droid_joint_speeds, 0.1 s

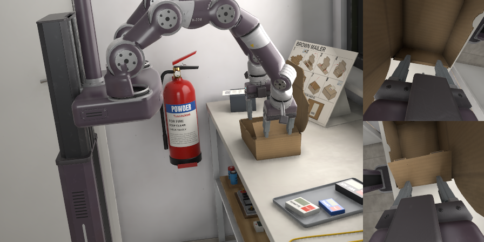R joints -6 52 28 69 44 39 -124, 511 -43 96, -2 44 -90, 100 5 0, 66. L joints -3 45 32 73 -5 30 -80, 497 179 88, 0 4 -100, -100 -5 -1, 66. Torso joints 792. Base. Camera 160 -1659 676, 2 95 -30, 99 -6 -10

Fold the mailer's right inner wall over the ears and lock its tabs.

[-0.01, 0.02, -0.02, -0.03, -0.02, 0.01, 0.03, 0.30, 0.03, -0.05, -0.01, 0.03, 0.01, 0.03, -0.04, 0.29, -0.002, 0.000, 0.000, 0.00]
